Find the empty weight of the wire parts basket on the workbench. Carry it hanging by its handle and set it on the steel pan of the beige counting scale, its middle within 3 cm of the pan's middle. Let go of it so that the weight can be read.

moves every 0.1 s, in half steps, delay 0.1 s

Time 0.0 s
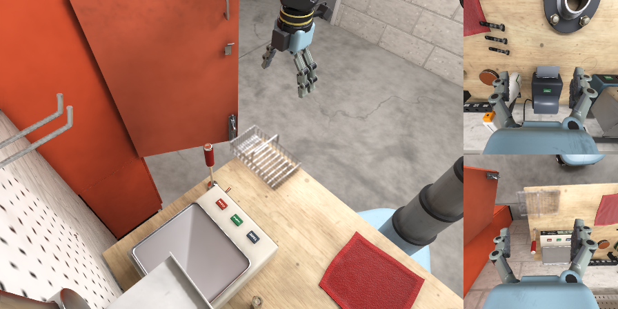C553 R532614389500600500567500426104e574523448 L604647223500600500566500425104e661616272

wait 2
R499508504500498500500
R496520512500494503500
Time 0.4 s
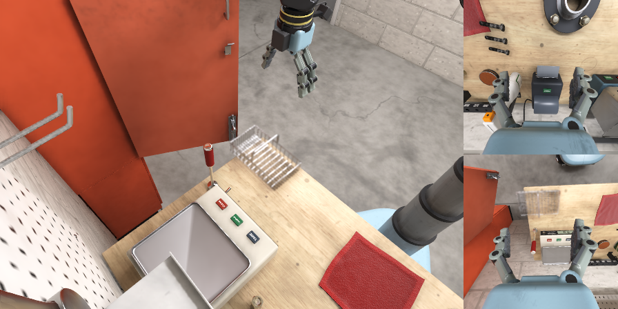C553 R532614389500600500567500426104e574523448 L604647223500600500566500425104e661616272

R492534519501492506500
R490546525503488507500
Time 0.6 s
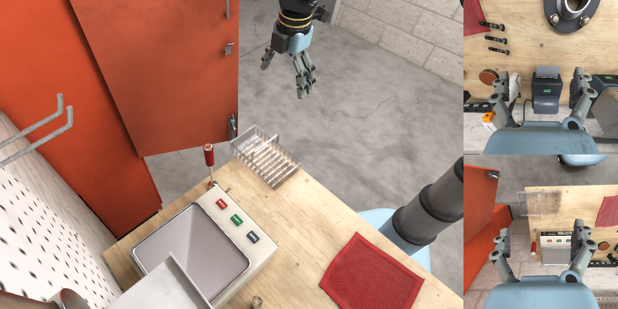C553 R531616390499600500569501427104e573525449 L604647223500600500566501425104e661616272

R489558526501486508500 L502498501
R488568528502482511500
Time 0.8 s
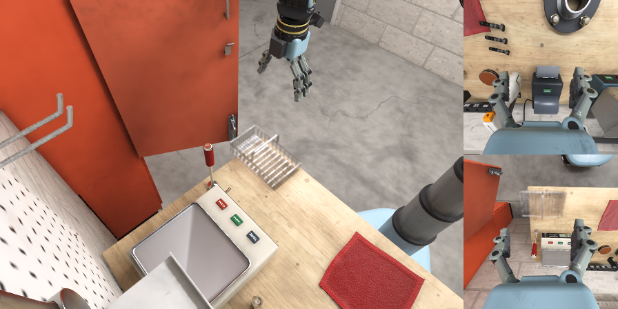C553 R530621393497600501572503431104e572529452 L604647223500600500566501425104e661616272

R487578525500480514500
R490584522499478519500
